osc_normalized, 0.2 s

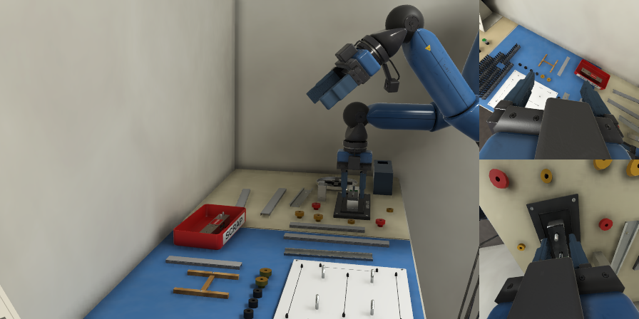R 462 -38 55, 0 0 -100, 99 10 0, 39. L 480 409 371, 68 33 -66, 44 -90 0, 94. Base. Camera 266 1574 497, 31 -93 -21, -95 -32 0

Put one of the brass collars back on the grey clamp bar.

[-0.010, -0.006, 0.104, 0.000, 0.000, 0.000, 0.17, 0.000, 0.000, 0.000, 0.000, 0.000, 0.000, -0.99, 0.000, 0.000, 0.000]
